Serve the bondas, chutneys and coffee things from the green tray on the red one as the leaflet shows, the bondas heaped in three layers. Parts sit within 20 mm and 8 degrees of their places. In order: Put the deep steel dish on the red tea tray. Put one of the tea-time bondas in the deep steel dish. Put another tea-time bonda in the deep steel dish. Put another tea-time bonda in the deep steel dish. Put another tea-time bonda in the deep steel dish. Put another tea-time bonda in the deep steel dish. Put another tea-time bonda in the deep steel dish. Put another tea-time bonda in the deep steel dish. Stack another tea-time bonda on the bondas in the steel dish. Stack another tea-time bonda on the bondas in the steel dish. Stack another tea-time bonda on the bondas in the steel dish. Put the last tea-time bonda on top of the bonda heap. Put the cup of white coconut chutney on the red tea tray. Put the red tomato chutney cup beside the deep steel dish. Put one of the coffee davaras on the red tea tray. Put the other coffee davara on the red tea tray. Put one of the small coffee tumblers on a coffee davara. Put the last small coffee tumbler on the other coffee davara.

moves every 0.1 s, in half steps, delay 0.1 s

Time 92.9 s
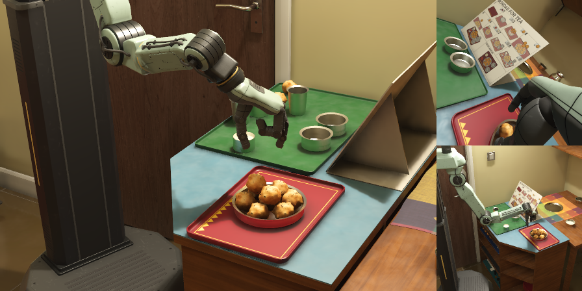C526 R522683627500600499600500501037t520517649i520595650m508552589r487549579e436644687

R522500604503502499500
R520500603
R519500605
R519500605500502500500
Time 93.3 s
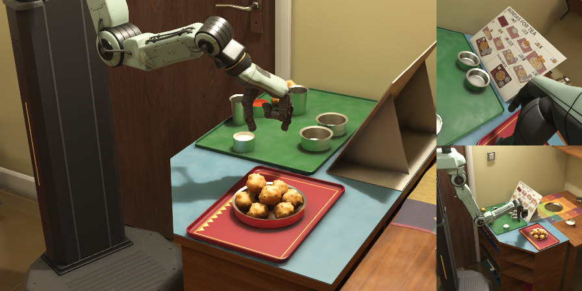C526 R526683650500600500600500499037t520517649i520595650m508552589r487549579e431648699

R520502603
R520500603503502499500
R520500603503502499500
R520500603
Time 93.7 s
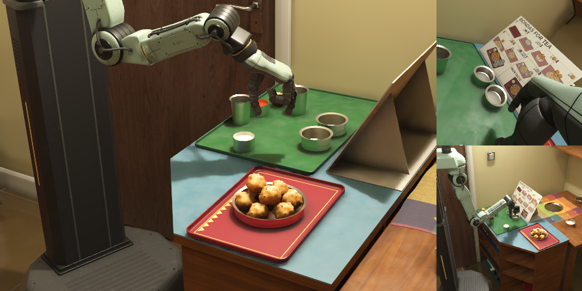C526 R531683676500600500600500497037t520517649i520595650m508552589r487549579e427650708

R520500603
R520500603501502498500
R522500604
R520500603502502501500
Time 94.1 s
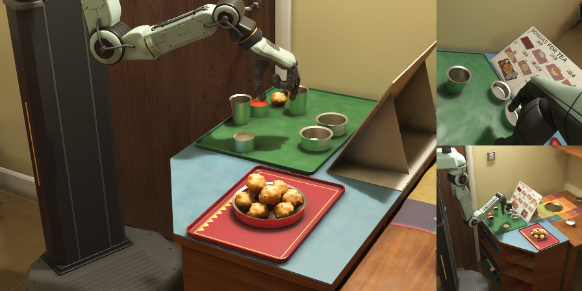C526 R536683699500600499600500496037t520517649i520595650m508552589r487549579e425651713

R520500603502502501500
R520500603501502498500
R520500603
R520500603
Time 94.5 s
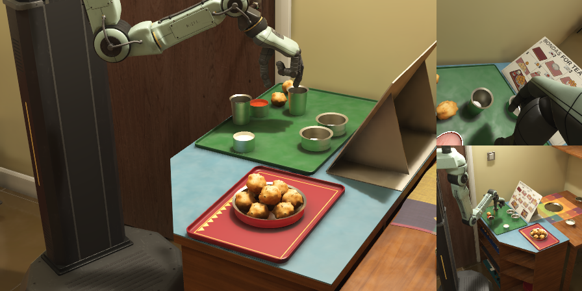C526 R540683720500600499600500494037t520517649i520595650m508552589r487549579e427650717

R522500604502502501500
R520500603
R520500603
R520502603501502498500
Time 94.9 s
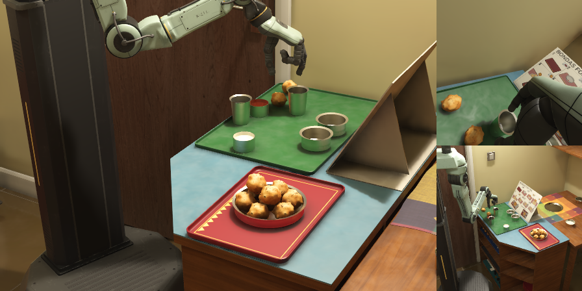C526 R544683743499600499600501493037t520517649i520595650m508552589r487549579e434649723

R520504603
R517520592
R514536577
R510542547
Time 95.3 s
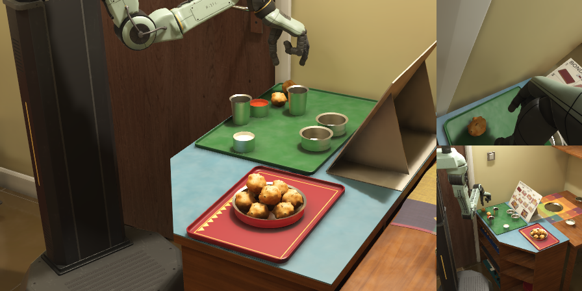C526 R548687765500600499600500492037t520517649i520595650m508552589r487549579e441646730

R504538521
R500524504
hold
hold
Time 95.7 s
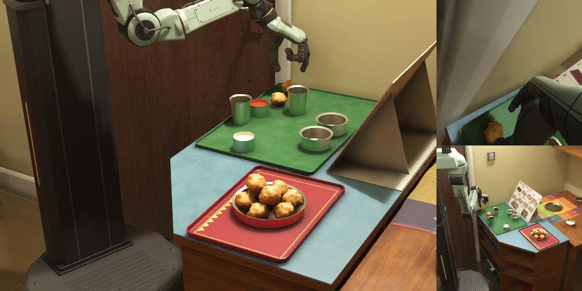C526 R549693769500600500600500492037t520517649i520595650m508552589r487549579e441646731

hold
R500526500t500502500i500498500
R500552500t500505500i500495500
R498556499i500495500
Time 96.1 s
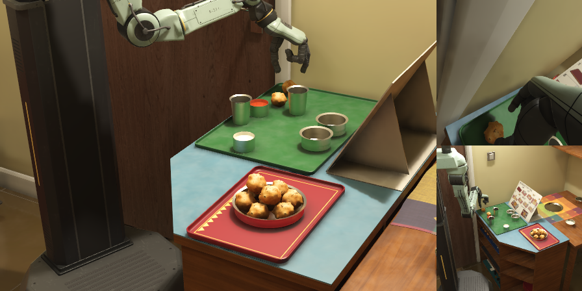C526 R549699769500600500600500492034t520519649i520593650m508552589r487549579e441646731

R500544500t500504500i500494500
R500526500t500504500i500494500
Ri500494500
R498500499t499504500i500494500
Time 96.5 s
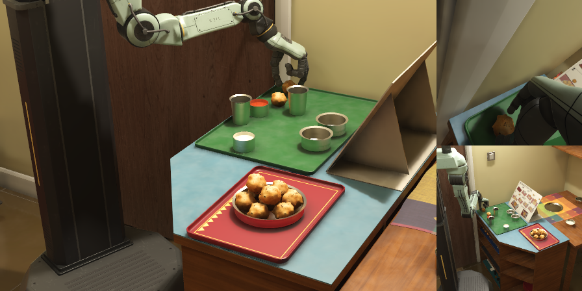C526 R549705769500600500600500492027t520524649i520587650m508552589r487549579e441646731

Rt500504500i501494500
Rt500504500i500498500
Rt500503500i500495499m500500499
Rt500504499i500494498m500500496r500500497
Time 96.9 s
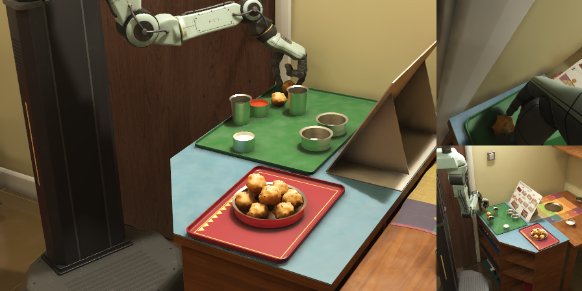C526 R549705769500600500600500492023t519526649i520584651m508552589r487549579e441646731

Rt501505499i501492499
Rt501506499m500500496r500500496
R500498500i501494499m500500496r500500497
R500492500r500500497
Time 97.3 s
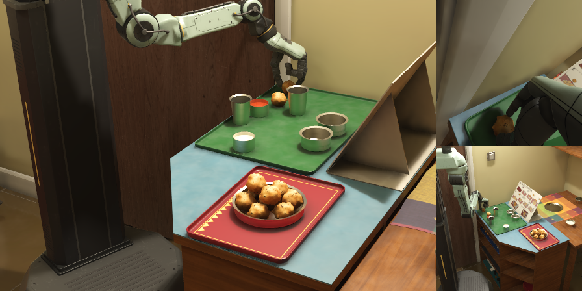C526 R549705769500600500600500492022t520526649i520581651m508553584r487549575e441646731

R500484500
R500474500m500500498r500501498
R500466500
R500460500
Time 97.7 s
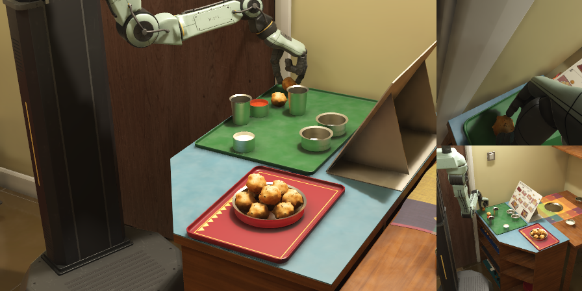C526 R549701769500600500600500492021t520526649i520581650m508553582r487549573e441646731

R500464500
R500478500
hold
hold
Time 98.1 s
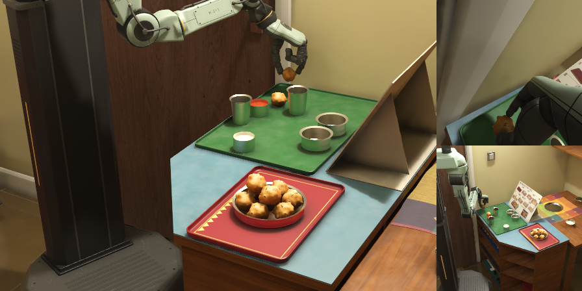C526 R549694769500600500600500492021t520526649i520581650m508553581r487550572e441646731

R499482497500502500500
R499462490500504500500
R498446471500506500500
R493442448500508500500
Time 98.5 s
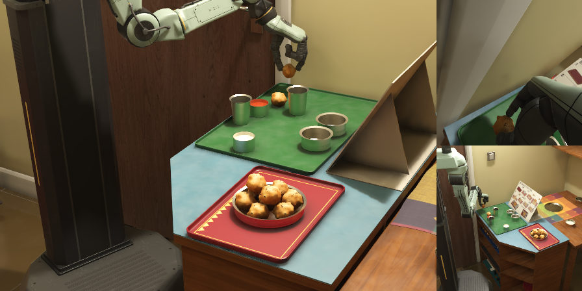C526 R549689768500600500600500490021t520527649i520581650m508553581r487550572e441646730

R489458421500510500500
R489476402499512502500
R488490395499512502500
R487498392499512502500
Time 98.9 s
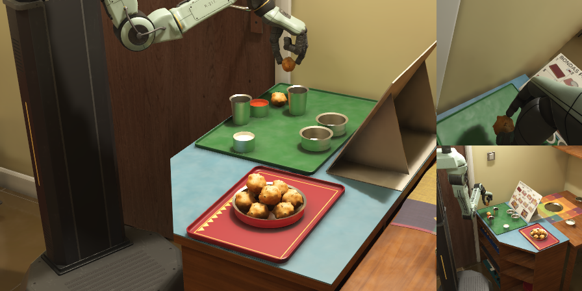C526 R547681749500600500598500482021t520527649i520581650m508553581r487550572e437648724

R486502394500514500500
R488500395500516500500
R486500394499516502500
R487500392497516501500
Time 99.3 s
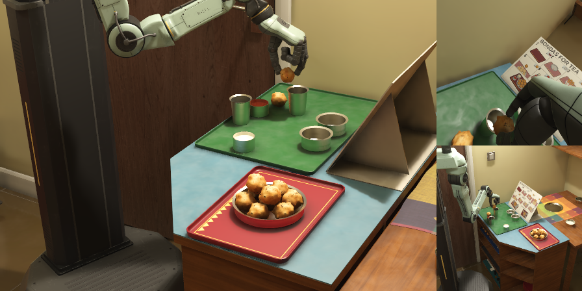C526 R544681725500600501596500471020t520527649i520581650m508553581r487550572e432649718

R487500392497518501500
R488500395498518499500
R488500395498518499500
R486500394497518501500
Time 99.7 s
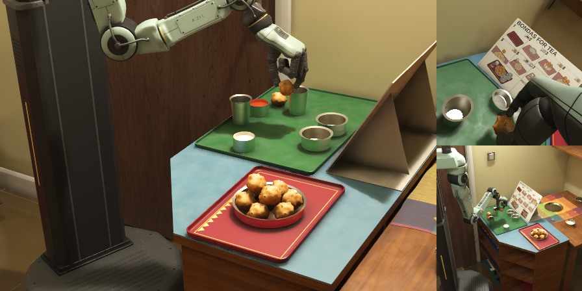C526 R541681701500600501591500459020t520527649i520580650m508553581r487550572e430650714

R488500395497516501500
R488500395498518499500
R486500394498518499500
R486500394499518502500
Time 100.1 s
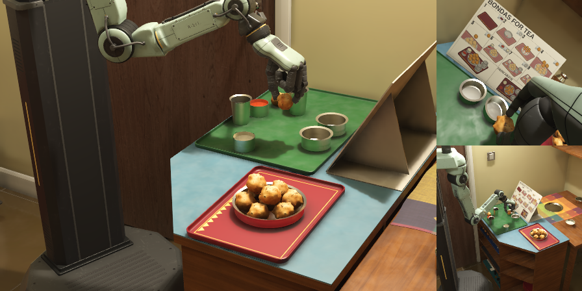C526 R539681677500600501585500447020t520527649i520580650m508553581r487550572e431649710

R488498395499518502500
R489498393497516501500
R486500394498516499500
R486500394498516499500
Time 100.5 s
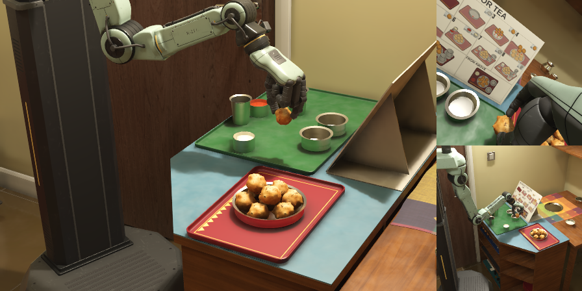C526 R536681653500600501578501437020t520527649i520580650m508553581r487550572e436648703

R486500394497516501500
R488498395497516501500
R488498395498514499500
R489500393498514499500
